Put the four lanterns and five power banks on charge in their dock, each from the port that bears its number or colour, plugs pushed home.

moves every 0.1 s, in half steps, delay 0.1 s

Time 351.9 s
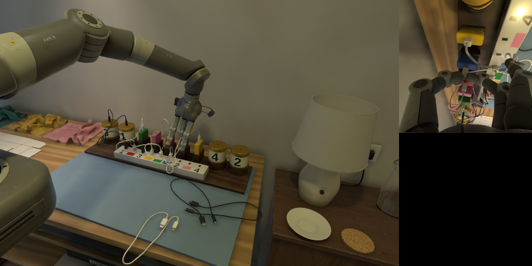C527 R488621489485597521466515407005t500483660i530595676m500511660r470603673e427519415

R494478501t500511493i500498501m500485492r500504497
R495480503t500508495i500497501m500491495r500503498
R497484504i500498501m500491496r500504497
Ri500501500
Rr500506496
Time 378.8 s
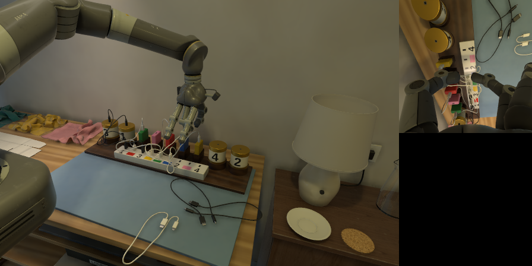C527 R498602459505600497446500416022t500477658i530625657m500522660r470624657e413506414

R512510397477530494500e483516505
R512508397477532492500
R514508397475532491500
R512512397475530490500
R514516399476530488500
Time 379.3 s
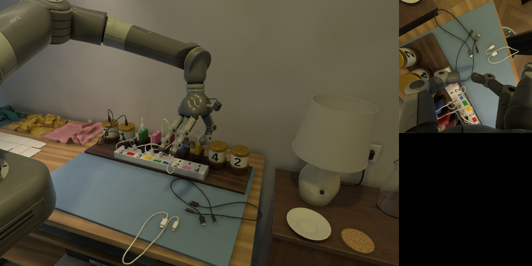C527 R502604429507596474424489436022t500477658i530625657m500522660r470625657e408509415

R511532406478528488500
R511554417478526486500
R509578439480524486500
R505594462484522487500
R502600480486518489500e513588506
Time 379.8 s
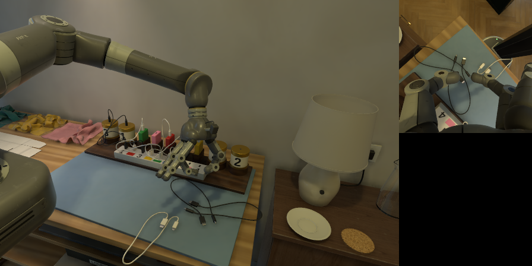C527 R505619407509589454409489461022t500477658i530625657m500522660r470625657e407523417

R502598490490514490500
R501584494495506495500
R501564496498502498500
R501542496
R498524498
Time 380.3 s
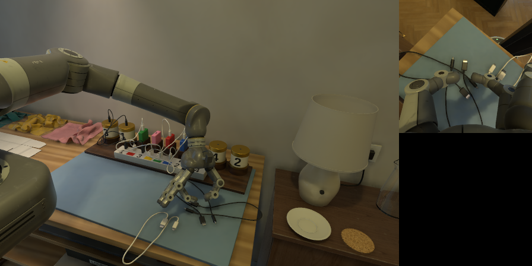C527 R505641404510584447405493470022t500477658i530625657m500522660r470625657e411542417

R498510500
hold
hold
hold
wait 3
R498496502507514497500t500501500i500499501m500498499
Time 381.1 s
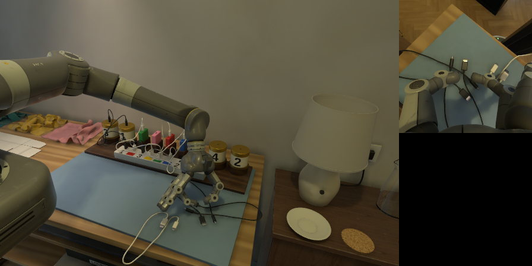C527 R505643404510585448405493469022t500477658i530625657m500522660r470625657e411543417

R496494501514528492500t500504498i500497503m500493497r500496504
R498496500518538489500t500501499i500499500m500497498r500499501
R500498498521544487500t500504498i500497502m500493497r500495504
R502496498520548489500t500499501i500502498m500502502r500501499
R500498498518548493500m500503502r500505496
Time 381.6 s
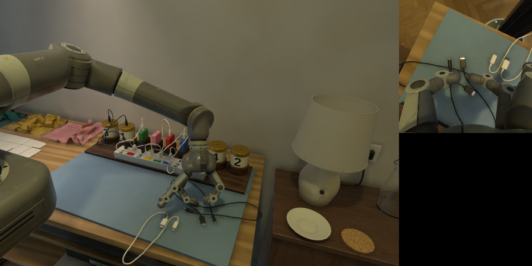C527 R505643405504590457400503496014t500479657i530622659m500517658r470621661e414538418

R500498498518548493500r500507494
R500498500517548495500e523478498
R500498498515550497500
R500498498514550499500
R500500498514550500500
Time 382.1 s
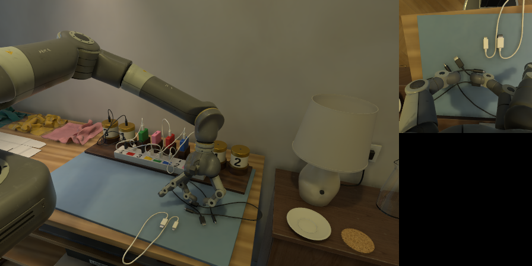C527 R504642405494596473410506544018t500478658i530625657m500519660r470625657e421530417

R501500496512550502500
R500498498509550504500
R500498498509550504500
R500500498509550506500
R500500498508550510500
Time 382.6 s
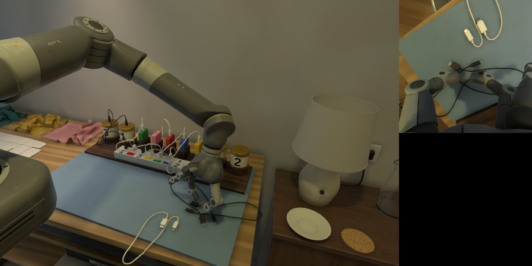C527 R504642404483598490442498581018t500478658i530625657m500520660r470625657e432522415

R500498498508550512500
R502498498506550511500e546484484
R501500496504550513500
R500502498503550515500
R500500498503550517500
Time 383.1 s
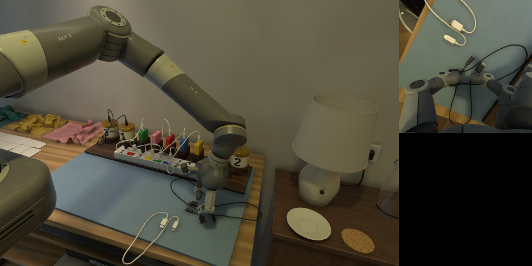C527 R504642404472596507488490599018t500478658i530625657m500520660r470625657e445517410

R500500498503548519500
R500500498502548521500
R498502498500544520500e547498474
R494506501501532516500
R489508506500518510500
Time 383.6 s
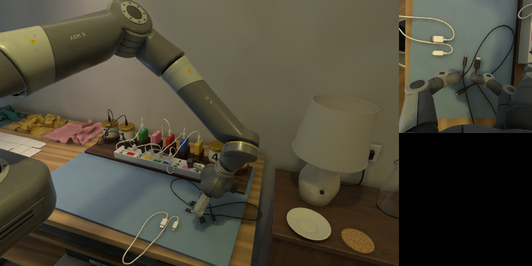C527 R504642404463590523536491593018t500478658i530625657m500520660r470625657e458513403

R493504505
hold
hold
hold
hold
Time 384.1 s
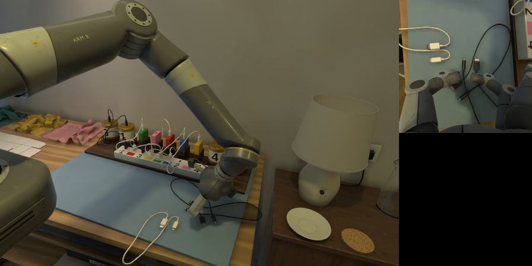C527 R502643405461588526544493590018t500478658i530625657m500520660r470625657e460514402

hold
hold
R494514501
R487526502
R485532503
R487532504
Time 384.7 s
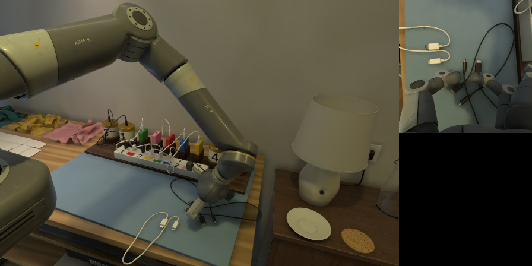C527 R500647406461588526544493590018t500478658i530625657m500520660r470625657e460515403

R491526503
R496520501
R500516500
R500514500
hold
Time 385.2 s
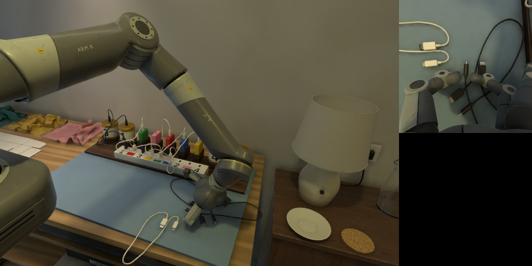C527 R499653406461588526543493590018t500478658i530625657m500520660r470625657e461520403

hold
R500502500
R502502498
Rm500501501
Rt500500501
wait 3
Rt500505500m500495500
hold
Rm500495500
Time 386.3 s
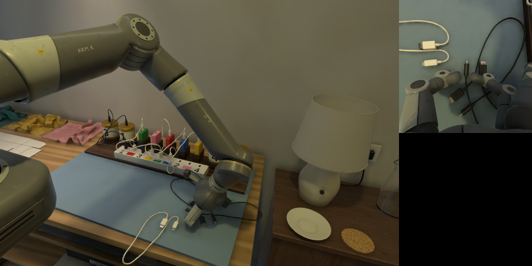C527 R499654406461588526544493590017t500479658i530625657m500519660r470625657e461521403

Rt500504500m500495500
Rm500495500
Rt500503500m500495500
Rt500504500m500495500
Rt500504500m500495500
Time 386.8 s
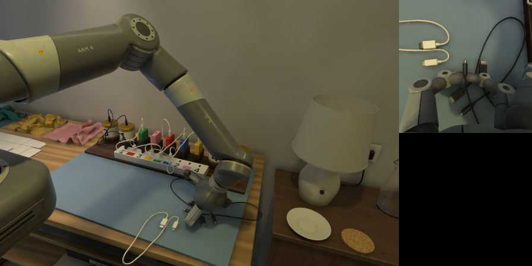C527 R499654406461588526544493590004t500484658i530625657m500511660r470625657e461521403

Rt500501499i500499501m500496498r500499501
R500502502t500504497i500494505m500491494r500496503
Rt500507495i500493506m500486490r500492507
Rt500508494i500492506r500492506
Rt500510495i500492506m500485491r500492506
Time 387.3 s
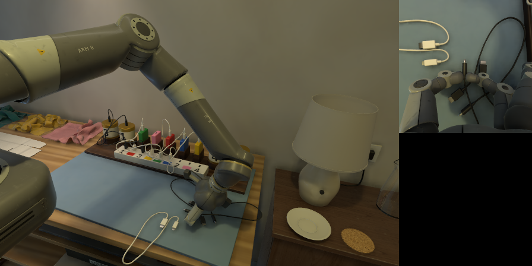C527 R499654406461588526544493590003t500484658i530620660m500510661r470622659e461521403

Ri500492506r500492506
Ri500492505r500492506
Rt500510494i500492505
Ri500492505r500492506
R498496500i500492505
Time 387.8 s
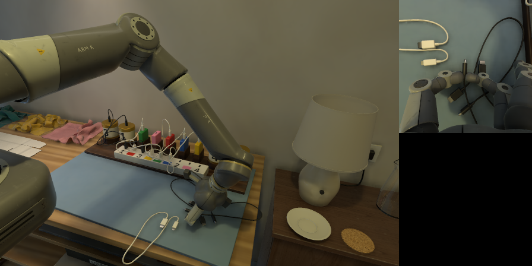C527 R499654406461588527544491590003t500484658i530608669m500510661r470619662e461520403

R496486499i500492505e493494503
R496474497i500493504r500492506e489486504
R500464500t500509495i500495502m500487493r500492505
R502462500t500506496i500497501m500491495r500492505
R500466500t500505497i500497501m500493496r500492505
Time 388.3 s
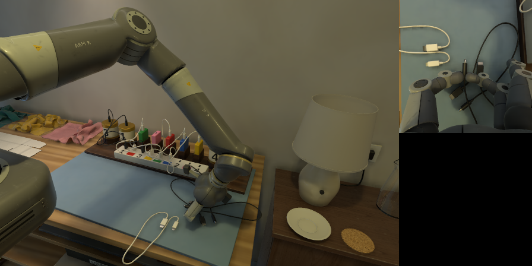C527 R499648406461588527544492590003t500484658i530597675m500510661r470609669e459517404

R500472500r500492504
R498480500
R500488500r500496502
Rr500496502
hold
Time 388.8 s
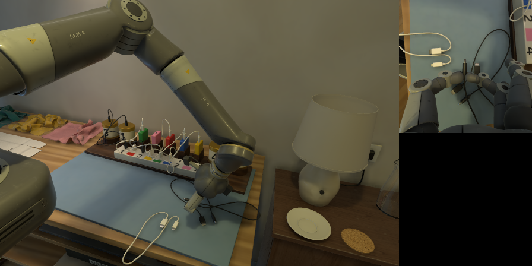C527 R499642406461588526544492590003t500484658i530595676m500510661r470599675e458511403

hold
R497482504502494498500
R495460505505488495500
R494442509508480491500
R494434509510474490500e463456504
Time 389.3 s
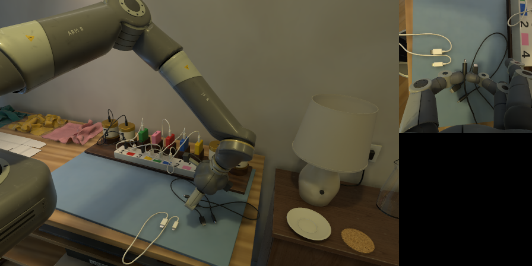C527 R499637407461588526539490591003t500484658i530595676m500510661r470596676e456508403

R494432511510470488500m500492496r500499500
R492436511510468488500t500506496m500491494
R492440513510468488500t500507496m500489494
R491446515510470490500t500508495m500488493
R488452520510470490500t500509495m500486492
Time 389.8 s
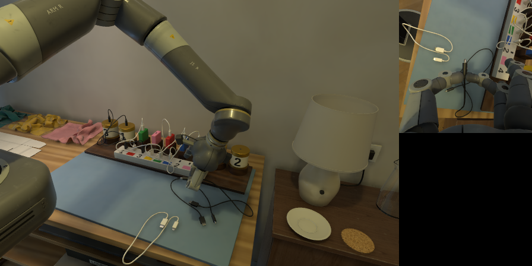C527 R497619409465590525510477597003t500484658i530595676m500510661r470595676e445495403

R484458523510468490500t500510494m500485491
R481462529510468490500e459480505
R480468535510468488500
R479478539508468487500
R479484537508470489500
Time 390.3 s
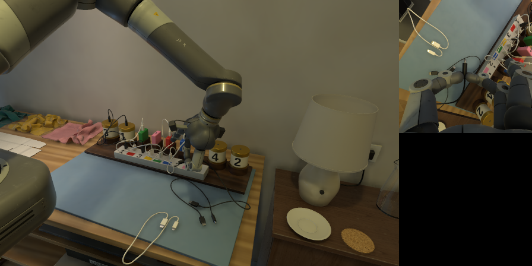C527 R492608417467591524478468592003t500484658i530595676m500510661r470595676e434488404

R479488537510470490500
R477492539510468490500
R477494539508468489500
R477496539508468487500
R477498537508468487500
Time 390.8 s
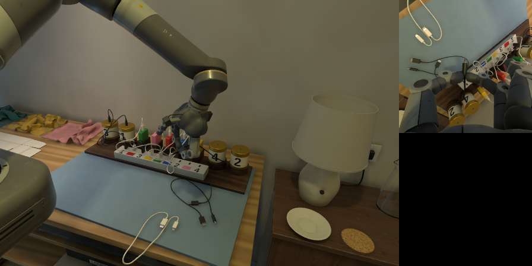C527 R486605427470593522448465578003t500484658i530595676m500510661r470595676e425486405

R477498537508468489500e466508508
R479498537508468489500
R479498537508468489500
R478498535508468489500
R478498535508468489500
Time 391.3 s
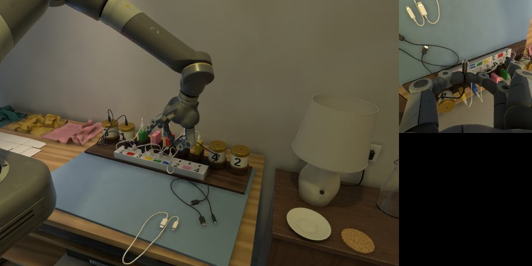C527 R480604438474594520423467554003t500484658i530595676m500510661r470595676e416488406

R477498537508468489500
R479496537506468489500
R479496537506468491500
R478498535506468491500e475514506
R478498535508468489500
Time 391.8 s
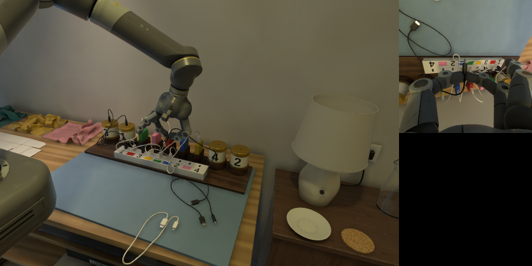C527 R474604448477596519407473525003t500484658i530595676m500510661r470595676e409489407

R478498535506468489500
R479498537506466491500
R479498537506466491500
R479498539506468491500
R477496539506468491500
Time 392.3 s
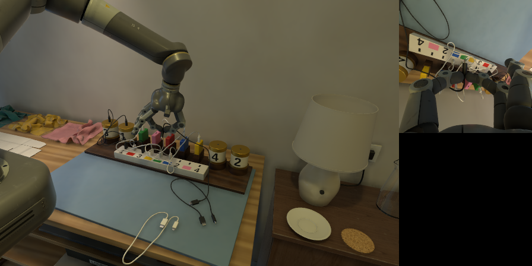C527 R468603458480596517402482492003t500484658i530595676m500510661r470595676e402492408

R475498538506466491500
R477498539504466491500
R477496539504468491500
R477496540506468491500e479518504
R475498540506466491500
